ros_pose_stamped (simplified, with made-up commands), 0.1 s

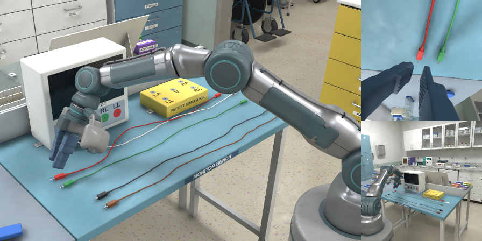R 499 651 57, -12 50 -86, -99 -10 8, 17. Base. Camera -559 832 805, 76 -40 -50, -45 -89 3
pose: {position: {x: 0.4991, y: 0.6506, z: 0.0572}, orientation: {x: -0.708, y: 0.654, z: 0.223, w: 0.149}}
gripper: {position: 0.0168}
base: {forward: 0.0000, left: 0.0000, turn_left: 0.000}

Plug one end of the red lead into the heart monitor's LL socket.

pose: {position: {x: 0.4984, y: 0.6498, z: 0.0453}, orientation: {x: -0.707, y: 0.654, z: 0.223, w: 0.149}}
base: {forward: 0.0001, left: 0.0000, turn_left: 0.000}
